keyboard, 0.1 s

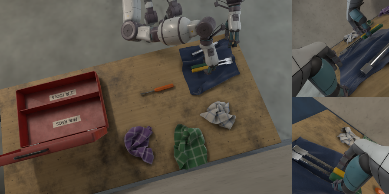R 311 1156 538, -1 100 0, 24 0 -97, 34, tips 21 24 154, 28 78 155, 5 78 155. L 462 1182 715, 3 91 -41, -8 41 91, 60, tips 21 -18 153, 30 -98 155, 6 -98 154. Base. Camera 2020, -3 96 29, 100 4 0

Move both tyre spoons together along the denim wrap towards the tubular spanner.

R> a1 f1 w5 e1 x15 L> z2
